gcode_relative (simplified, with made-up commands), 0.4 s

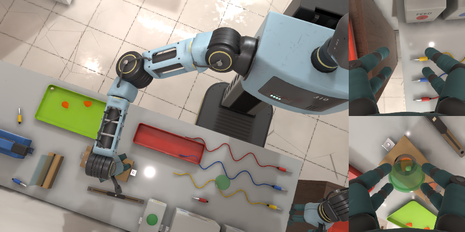R 471 -464 92, 0 0 -100, 71 -71 0, 44, tips 19 -30 131, 19 30 131, -19 31 131, -19 -31 131. L 439 198 146, 37 -4 -93, -9 -100 0, 53, tips 18 35 131, 19 -34 131, -19 -34 131, -19 35 131. Base. Camera 424 -268 1136, -19 -5 -98, -32 95 1

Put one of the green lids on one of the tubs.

T1 G91 G1 X0.3 Y1.3 Z-9.4 A-0.1 B0.5 C0.0 S28.8
T2 G91 G1 X0.0 Y0.0 Z0.0 A0.0 B0.0 C0.0 S53.5
